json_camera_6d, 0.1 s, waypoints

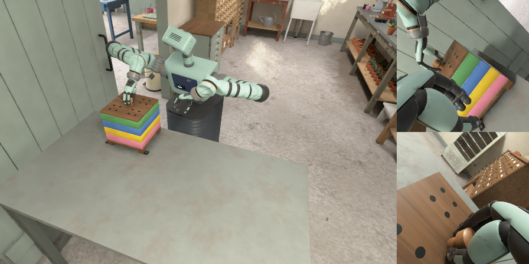R -339 -146 1154, -14 80 59, -34 52 -79, 16, tips 13 23 104, 18 51 105, 4 53 105. L -82 -107 1135, -26 79 56, 91 39 -13, 19, tips 13 -24 104, 17 -55 105, 4 -54 105. Base. Camera 858, 4 -77 -63
{"right": {"position": [-0.339, -0.146, 1.154], "rotation": [0.932, 0.305, -0.197, -0.336, 0.519, -0.786], "gripper": 0.016, "thumb": [0.013, 0.023, 0.104], "index": [0.018, 0.051, 0.105], "middle": [0.004, 0.053, 0.105]}, "left": {"position": [-0.082, -0.107, 1.135], "rotation": [0.316, -0.475, 0.822, 0.913, 0.387, -0.127], "gripper": 0.019, "thumb": [0.013, -0.024, 0.104], "index": [0.017, -0.055, 0.105], "middle": [0.004, -0.054, 0.105]}, "base": [0.000, 0.000, 0.000]}

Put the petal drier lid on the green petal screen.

{"right": {"position": [-0.340, -0.141, 1.159], "rotation": [0.932, 0.305, -0.196, -0.336, 0.522, -0.784], "gripper": 0.001, "thumb": [0.014, 0.035, 0.100], "index": [0.017, 0.042, 0.101], "middle": [0.004, 0.048, 0.103]}, "left": {"position": [-0.082, -0.106, 1.135], "rotation": [0.315, -0.471, 0.824, 0.916, 0.379, -0.133], "gripper": 0.019, "thumb": [0.013, -0.023, 0.104], "index": [0.017, -0.055, 0.105], "middle": [0.004, -0.055, 0.105]}, "base": [-0.001, 0.001, -0.001]}
